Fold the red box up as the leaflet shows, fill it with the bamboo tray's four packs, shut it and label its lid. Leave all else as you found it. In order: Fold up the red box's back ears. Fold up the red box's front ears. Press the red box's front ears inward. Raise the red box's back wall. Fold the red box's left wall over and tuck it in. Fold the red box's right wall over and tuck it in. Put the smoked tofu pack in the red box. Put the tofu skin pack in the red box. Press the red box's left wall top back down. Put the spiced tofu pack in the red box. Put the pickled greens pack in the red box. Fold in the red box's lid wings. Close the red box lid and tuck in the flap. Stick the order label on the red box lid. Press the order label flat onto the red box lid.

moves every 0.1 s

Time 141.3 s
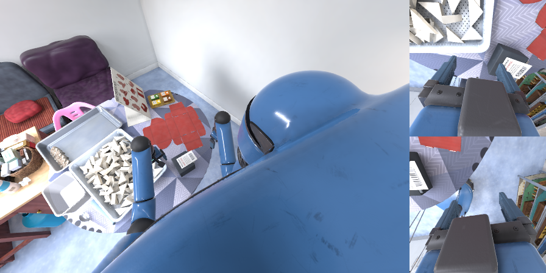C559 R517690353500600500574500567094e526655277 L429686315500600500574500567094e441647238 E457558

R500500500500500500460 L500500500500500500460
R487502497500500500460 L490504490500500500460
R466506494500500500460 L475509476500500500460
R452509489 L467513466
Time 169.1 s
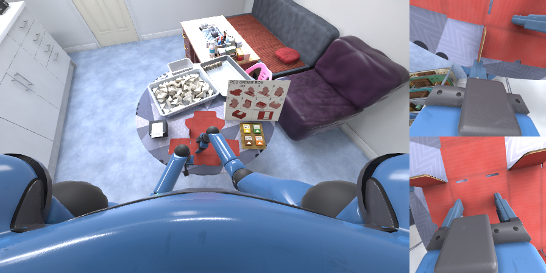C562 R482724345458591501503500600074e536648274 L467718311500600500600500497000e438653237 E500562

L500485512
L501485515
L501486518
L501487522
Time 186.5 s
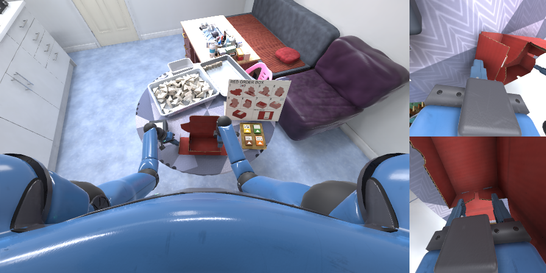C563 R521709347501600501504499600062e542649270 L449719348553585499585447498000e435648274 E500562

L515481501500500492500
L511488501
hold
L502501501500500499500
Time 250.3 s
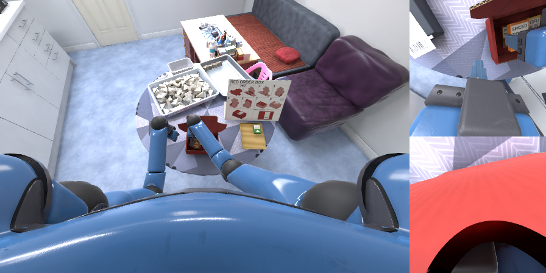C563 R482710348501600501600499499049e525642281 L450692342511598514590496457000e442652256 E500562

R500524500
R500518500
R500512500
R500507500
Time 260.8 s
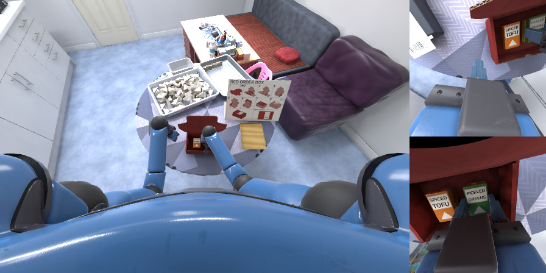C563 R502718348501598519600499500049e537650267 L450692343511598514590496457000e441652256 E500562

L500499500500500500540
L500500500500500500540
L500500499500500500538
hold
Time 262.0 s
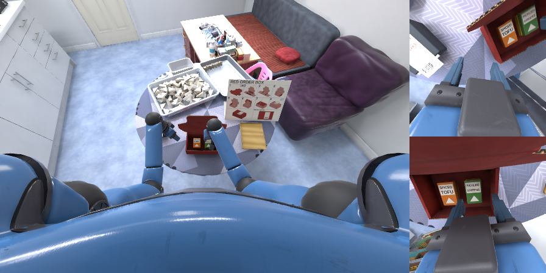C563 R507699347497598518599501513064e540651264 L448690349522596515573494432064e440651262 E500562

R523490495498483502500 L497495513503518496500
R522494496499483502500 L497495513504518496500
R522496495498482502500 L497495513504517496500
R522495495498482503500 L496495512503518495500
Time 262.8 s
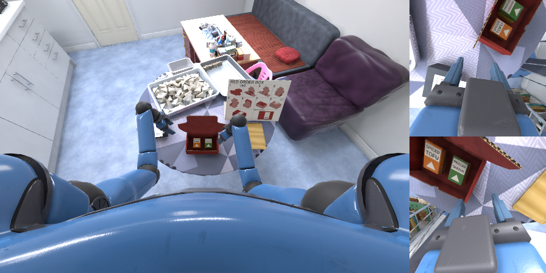C563 R526694343482598508578509562064e547652261 L445686360541591507525496403064e435646279 E500562

R519495502501483503500 L496495512503518496500
R516494505501483504500 L496495512504517496500
R513494508502483504500 L497495509503513497500
R511493511504484504500 L498498504501506499500
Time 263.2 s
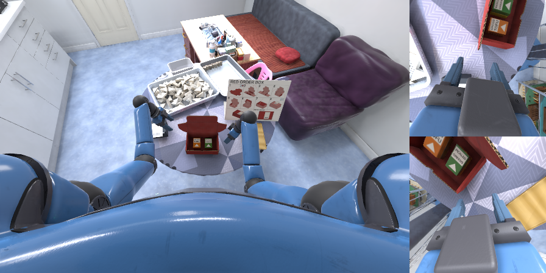C563 R534691345474597504558512581064e549651264 L443684365547588500500500400064e432642287 E500562

R510493513504484505500
R508493515505484505500 L500499499500500500500
R507493517506484506500
R506493518506485506500 L500500500
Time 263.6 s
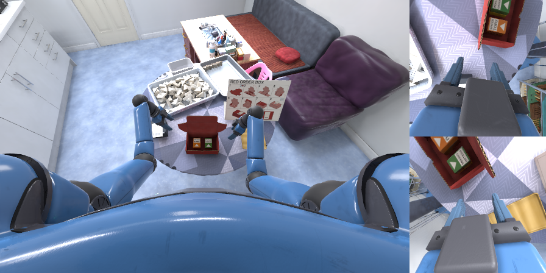C563 R537688352465594504535509593064e551649271 L443684365547588499499500400064e432641288 E500562

R505493519505485506500
R505493519505485506500
R505493518506485506500
R505493518506485506500
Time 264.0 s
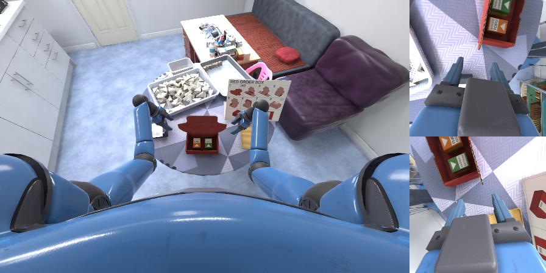C563 R540686360456590503512503599064e554645280 L443684365547588499499500400064e432641288 E500562

R504494514505488505500
hold
R501499501
R500500500500500500500
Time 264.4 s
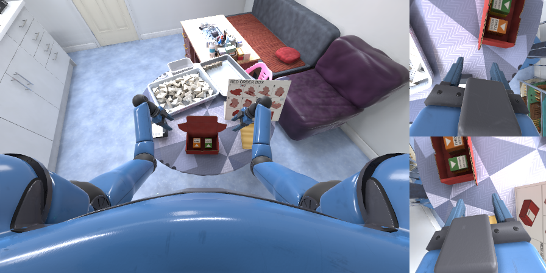C563 R541684364452588501501499600064e556643285 L443684365547588499499500400064e432641288 E500562

hold
hold
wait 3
R500499499 L500499499
hold
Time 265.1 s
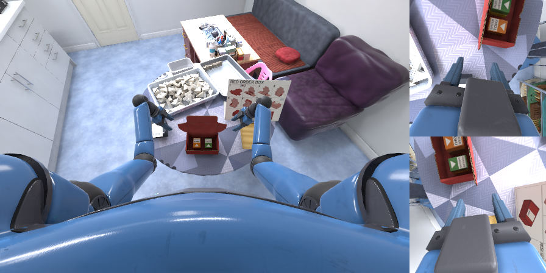C563 R541684364452588501501499600064e556643285 L443684365547588499499500400064e432641288 E500562

hold
hold
R486502500 L514502500
R472505500 L527505499
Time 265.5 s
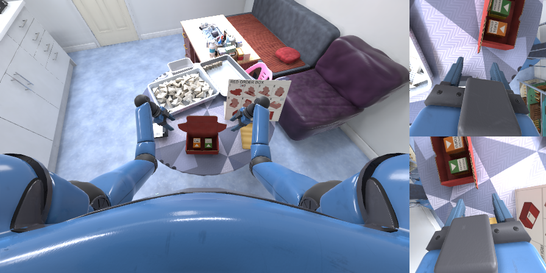C563 R537685364452588501501499600064e555643285 L447684365547588499499500400064e433642287 E500562

R468506500 L532506499
R471505500 L529505500
R482503500 L518502500
R494500500
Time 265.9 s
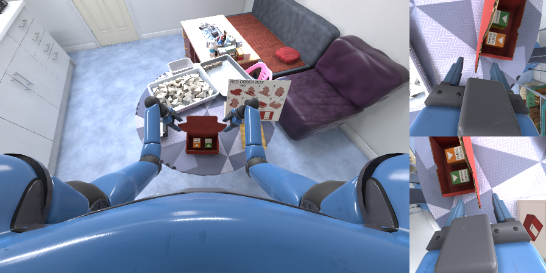C563 R527687364452588501501499600064e551644284 L457686365547588499499500400064e437643286 E500562

L501500500
hold
R500500499500500500460 L500500499500500500460
R500500500500500500460 L500499499500500500460
R500500500500500500460 L500499500500500500460
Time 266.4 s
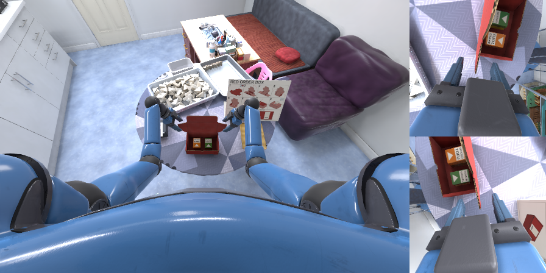C563 R527687364452588501501499600064e551644284 L457686365547588499499500400064e437643286 E500562

L500500500
R500499500500500500460 L500500500500500500460
R500499500500500500465 L500500500500500500460
L500500500500500500473
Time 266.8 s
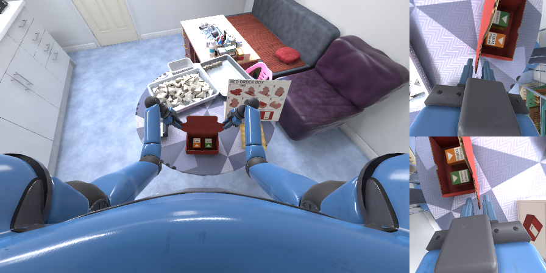C563 R527687364452588501501499600024e551644284 L457686365547588499499500400024e437643286 E500562

hold
hold
hold
R500500499500501500500 L500499499500499500500
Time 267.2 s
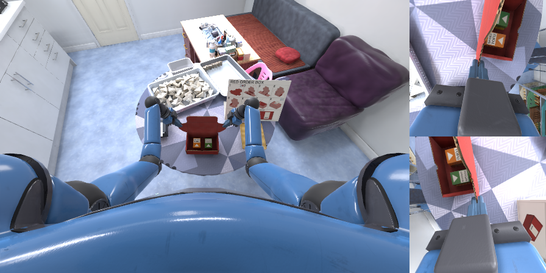C563 R527687364452588501501499600002e551644284 L457686365547588499499500400002e437643286 E500562

R500500497500508500500 L500499497500492500500
R500500494500515500500 L500499494500485500500
R499500492501518500500 L501499492500482500500
R499500492501519500500 L502499491500481500500
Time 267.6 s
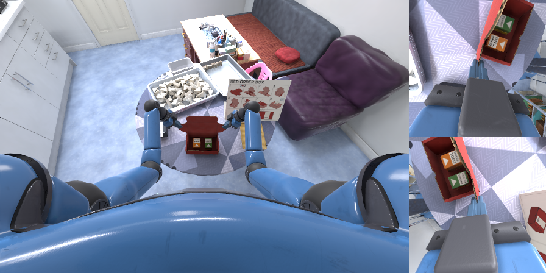C563 R526687362453587510520499598002e551647277 L457686363546588509518500402002e438646279 E500562

R498500492501519500500 L502500492501481499500
R497500492502518500500 L502500492501482499500
R497501493502518500500 L503500493501482499500
R497501493501518500500 L503500493501481499500
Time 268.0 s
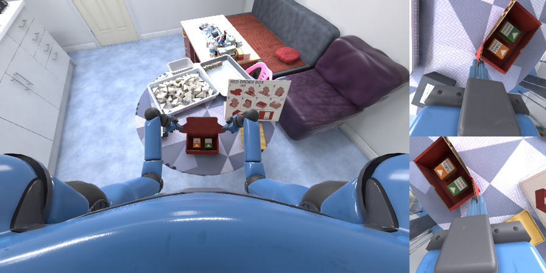C563 R525687359457587525546497589002e549651265 L458687359542588523545502411002e439650267 E500562

R496501493502519500500 L504500492502482499500
R496501492502519500500 L504500492502482499500
R496501492502518500500 L505500493502482499500
R496501493503518501500 L505501493503482499500
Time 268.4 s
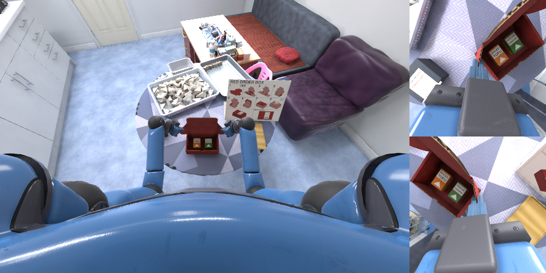C563 R524687356466585539570495572002e548653255 L460687356534586537568504427002e441652256 E500562

R495502493503518501500 L505501493503482498500
R494502493503518501500 L505501493503482498500
R494502494503518501500 L506501494503482498500
R494502494504517502500 L506501494503483497500
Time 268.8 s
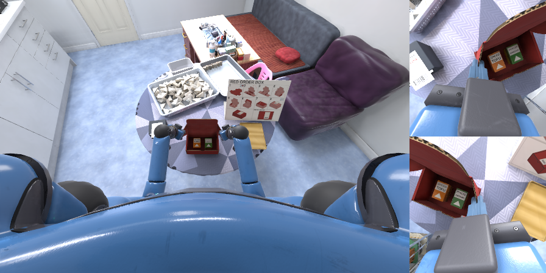C563 R521688353477582552587494549002e549653245 L462687354524583550586506449002e441653246 E500562

R494502494504517502500 L506502494504483497500
R494503494504517502500 L507502494504482497500
R494503494505517503500 L507502494505483497500
R494503494506517503500 L507503493506484496500
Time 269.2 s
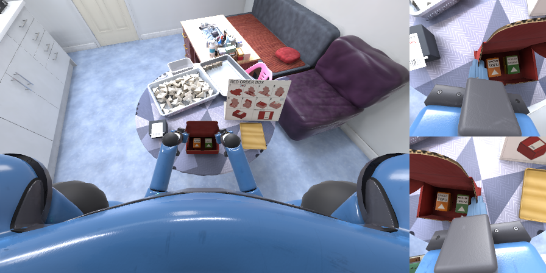C563 R519689350489578562597495523002e551653239 L465688351512578561597505475002e440653238 E500562

R494504494506516503500 L506504493506484495500
R494505494507516504500 L506505493507484495500
R495507493509514504500 L505506493509486496500
R496508492511513503500 L505507492511488496500
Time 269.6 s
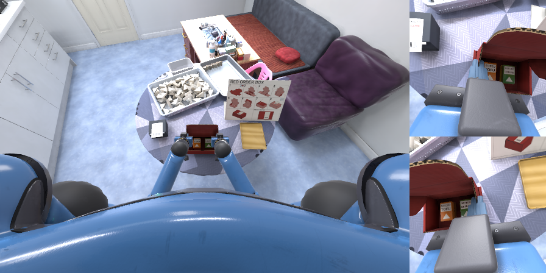C563 R516691348501569573600499499002e553653235 L467690348500570572600501499002e437653232 E500562

R497510491514510503500 L503509491514491496500
R498511490516506502500 L502511490516494497500
R500513490517503501500 L501512490517497498500
R501514491517501500500 L500513491518499499500
